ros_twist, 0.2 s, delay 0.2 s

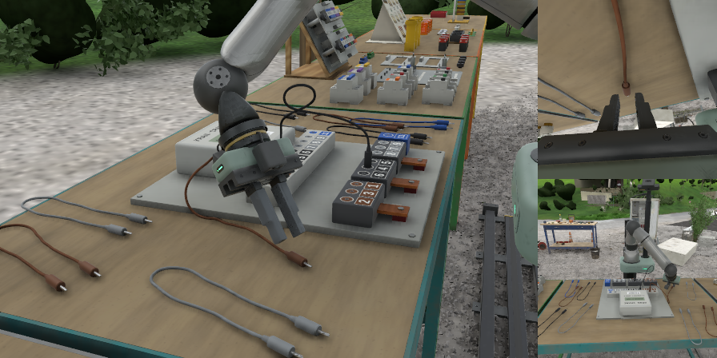R 426 270 840, -55 33 -77, -51 -86 0, 22. Base. Camera 205 916 1170, 33 -88 -35, -94 -35 -1

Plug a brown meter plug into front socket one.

twist: {linear: {x: -0.009, y: 0.004, z: -0.032}, angular: {x: 0.02, y: 0.06, z: 0.01}}
gripper: {position: 0.022}
cmd_vel: {linear: {x: 0.000, y: 0.000}, angular: {z: 0.00}}
